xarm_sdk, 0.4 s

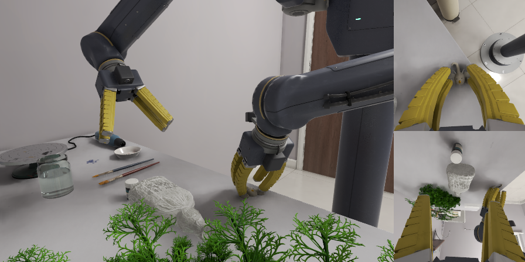R 631 -450 157, 22 60 -77, -94 34 0, 110. L 489 -254 16, -33 -34 -88, -71 70 0, 33. Camera 1001 -91 281, -84 -49 -24, -50 86 -3
right.set_servo_cartesian([630.5, -450.1, 157.2, -180.0, 40.0, -110.0])
right.set_gripper_position(849)
left.set_servo_cartesian([489.4, -253.9, 16.5, -179.7, -28.2, -134.5])
left.set_gripper_position(256)

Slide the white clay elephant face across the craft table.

right.set_servo_cartesian([630.7, -450.3, 157.0, -180.0, 40.0, -110.0])
left.set_servo_cartesian([485.5, -207.9, 10.4, -179.9, -28.0, -157.8])
left.set_gripper_position(239)
